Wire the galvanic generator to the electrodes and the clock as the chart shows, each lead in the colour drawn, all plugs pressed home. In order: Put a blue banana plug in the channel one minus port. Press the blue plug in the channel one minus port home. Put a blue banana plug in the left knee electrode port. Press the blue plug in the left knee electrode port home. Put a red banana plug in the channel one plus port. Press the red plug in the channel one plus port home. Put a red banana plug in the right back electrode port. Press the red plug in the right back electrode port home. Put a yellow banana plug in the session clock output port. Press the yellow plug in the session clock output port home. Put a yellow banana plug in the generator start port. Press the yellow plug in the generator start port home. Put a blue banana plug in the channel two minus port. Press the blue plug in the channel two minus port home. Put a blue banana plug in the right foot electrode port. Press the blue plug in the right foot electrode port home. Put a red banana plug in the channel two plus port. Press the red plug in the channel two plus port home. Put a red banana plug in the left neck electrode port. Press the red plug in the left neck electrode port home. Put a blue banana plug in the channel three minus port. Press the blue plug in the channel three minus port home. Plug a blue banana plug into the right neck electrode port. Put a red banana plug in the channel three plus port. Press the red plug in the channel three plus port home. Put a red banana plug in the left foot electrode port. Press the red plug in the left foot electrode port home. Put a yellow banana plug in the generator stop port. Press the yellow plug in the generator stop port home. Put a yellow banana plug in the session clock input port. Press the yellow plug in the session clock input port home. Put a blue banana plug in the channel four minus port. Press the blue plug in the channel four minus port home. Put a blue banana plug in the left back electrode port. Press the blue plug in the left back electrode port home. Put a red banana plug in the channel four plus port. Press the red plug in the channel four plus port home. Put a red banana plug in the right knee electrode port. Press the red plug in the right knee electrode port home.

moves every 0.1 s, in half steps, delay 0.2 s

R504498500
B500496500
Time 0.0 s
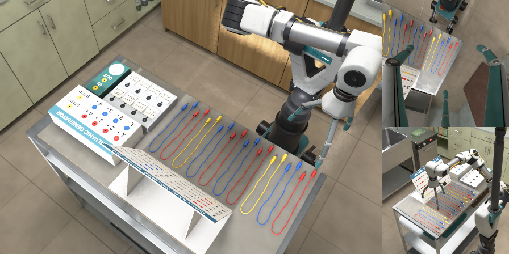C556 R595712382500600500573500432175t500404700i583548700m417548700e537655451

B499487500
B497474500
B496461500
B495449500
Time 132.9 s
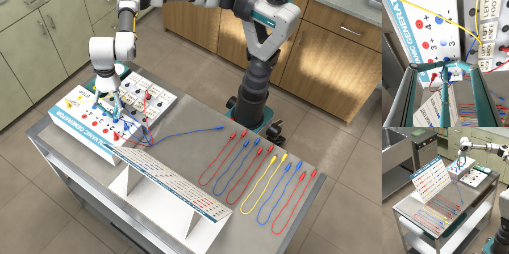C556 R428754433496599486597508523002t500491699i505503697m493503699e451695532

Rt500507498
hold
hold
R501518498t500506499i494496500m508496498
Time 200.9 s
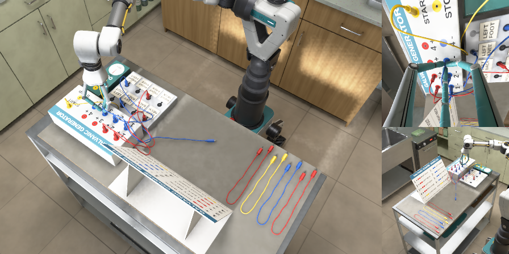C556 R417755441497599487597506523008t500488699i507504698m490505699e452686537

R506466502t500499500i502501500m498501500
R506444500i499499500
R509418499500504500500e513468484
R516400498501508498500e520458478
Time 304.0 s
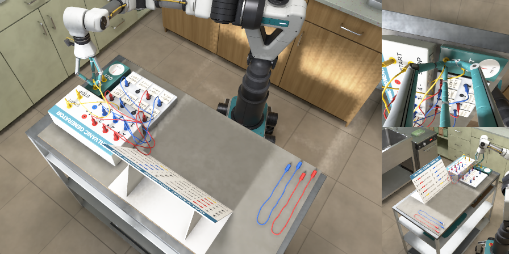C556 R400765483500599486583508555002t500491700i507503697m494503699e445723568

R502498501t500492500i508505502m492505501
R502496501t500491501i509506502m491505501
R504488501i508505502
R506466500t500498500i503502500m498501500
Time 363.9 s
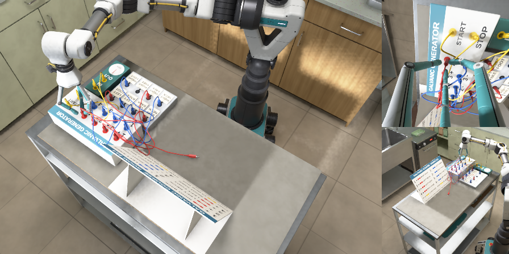C556 R397753438501599487584507554020t500483699i514508700m487508700e440696529

Rt500504500i495497500m505497500
Rt500504500i495497500m505497500
Rt500504500i495497500m505497500
Rt500504500i494497499m501500499
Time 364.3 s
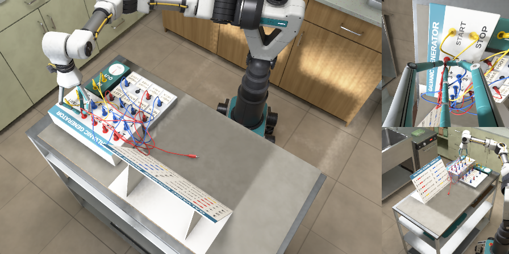C556 R397753438501599487584507554007t500489699i508505700m493504700e440696530

R504498501t500501500i496498499m504498499
Rt500506498i491495496m510495496
Ri491494496m511494496
R504502501t500507497i490494495m511494495
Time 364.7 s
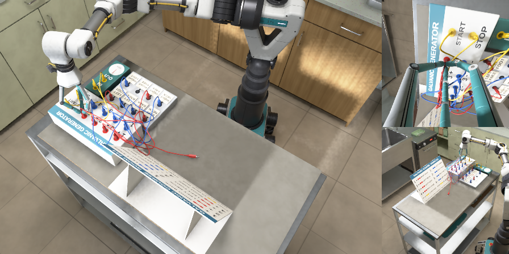C556 R397753439501599487584507554004t500491700i506504700m493504700e440696529

R502512501t500506498i491495496m510494496
R502524501t500507498i490494496m511494496
R502538501i489494496
R500548500
R498542499t500508497
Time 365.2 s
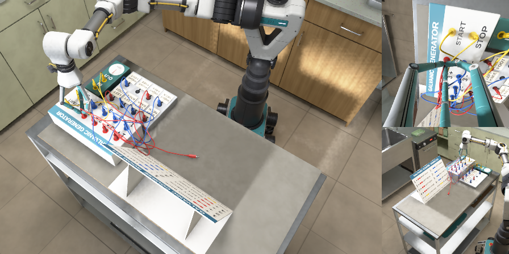C556 R398754438500599486584507554002t500491700i506503699m494503700e440696529

hold
hold
hold
R498524499t500508498
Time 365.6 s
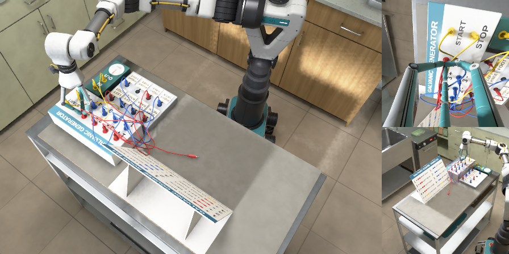C556 R398755439500599486584508554003t500490699i506502697m494502699e440697529

R498512499t500504499i494498500m506498498
R500504500t500498499i503503501m498503499
R500498500t500493500i508506501m492506500
R502496501t500492501i510506502m491506501
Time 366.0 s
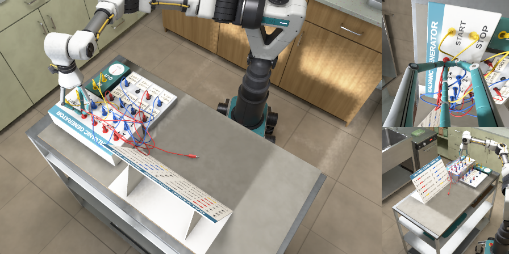C556 R398755439500599486584507554004t500490699i506503698m493504699e440697529

R504488501t500494501i511506503m493504501
R507468505t500498500i505502501
R507442503500500500500i501500500m499500500e506474485
R510414502501506498500i499499500m500499500
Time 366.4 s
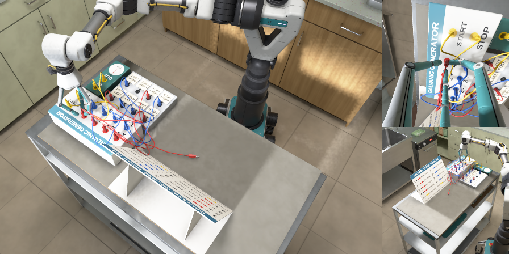C556 R397755438501599487584507554023t500482700i516509700m485509700e440697529

R516394498501512496500
R536388491500524494500m501500500
R558398484501536492500
R585426476504544491500e512466481
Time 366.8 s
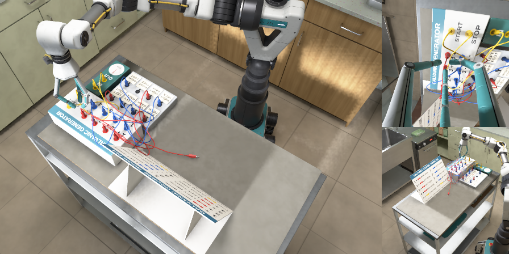C556 R399738438502599487587505549023t500482699i515509700m485508700e442690526

R605454469504546489500e510472487
R615480464504546489500e507480488
R621494462503544486500e505488487
R621502462503544486500e504492484
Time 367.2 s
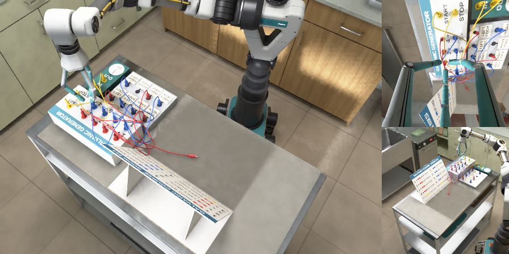C556 R413728433504599487596500527022t500482699i515509700m485509700e443686524

R621504462503546486500e506488485
R621504462504546489500
R622502463505546487500
R621504462505546487500
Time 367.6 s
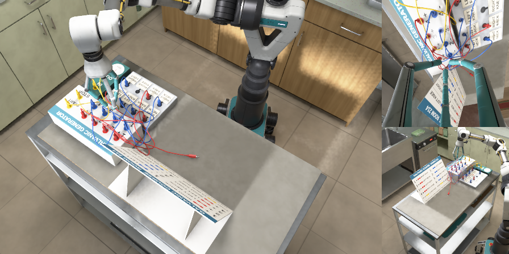C556 R434729426507599488600492500022t500482699i515509700m485509700e444683523

R621504462505546487500e515476467
R621504462507546488500e519472464
R622502463506546490500e522468461
R622502463506546490500e523472459
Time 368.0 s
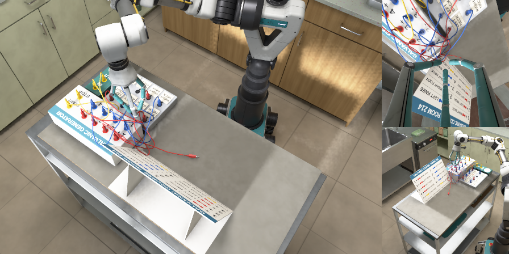C556 R457730418511599489594486468022t500482699i515509700m485509700e447678516

R621504462507544488500e525474454
R621504462507544488500e527472453
R618512463507546488500e530472452
R613528465507546488500
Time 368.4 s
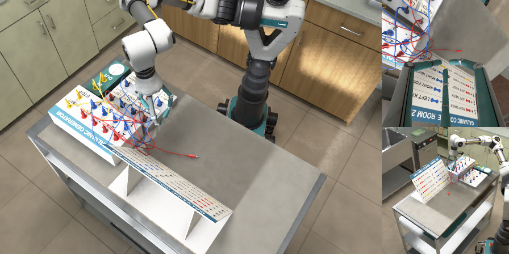C556 R476731412514599490583483446022t500482699i515509700m485509700e451673511

R602548470507546488500
R579576475509544488500
R556598484509544488500e504518469
R530614490509544488500e496526479
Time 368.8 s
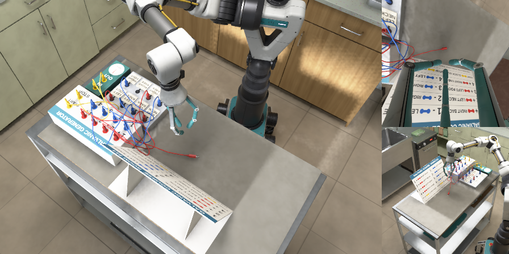C556 R495737406518598491563481425022t500482699i515509700m485509700e456669502

R514620497508546490500
R506622502510544491500e480554486
R501622503510544491500e475568486
R501612503508536490500e480562486
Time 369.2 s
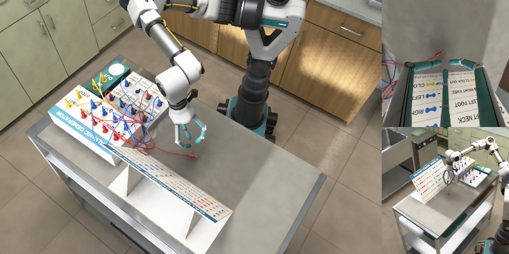C556 R501757404521597491539483410022t500482699i515509700m485509700e457672497

R501592503507528494500
R501556503503516497500
R503526503
hold
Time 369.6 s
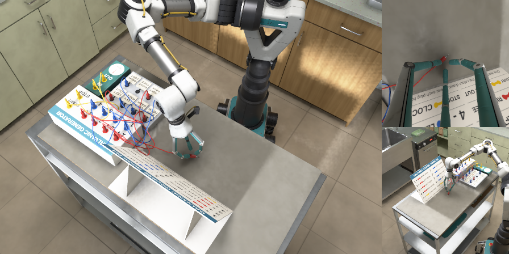C556 R501776404524597492519487403022t500482699i515509700m485509700e454681494

hold
hold
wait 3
R501504503500490500500
R501510507500482500500
